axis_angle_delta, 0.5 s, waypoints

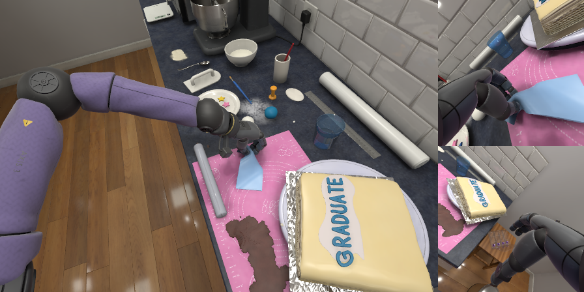R 414 11 226, 0 0 -100, 100 0 0, 83, tips 17 -11 104, 26 92 107, 7 92 107. L 560 475 27, 0 0 -100, -100 -5 0, 7, tips 17 -29 105, 26 -52 107, 7 -52 107. Camera 411 131 566, 11 59 -80, 94 -32 -11

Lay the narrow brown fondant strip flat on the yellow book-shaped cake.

right position: 0.0 0.0 0.0
left position: 0.0 0.0 -0.1; rotation: -0.05 -0.78 0.63 0.8; gripper: 7.0; thumb: 0.0 3.1 0.1; index: 0.0 -3.0 0.0; middle: 0.0 -2.9 0.0
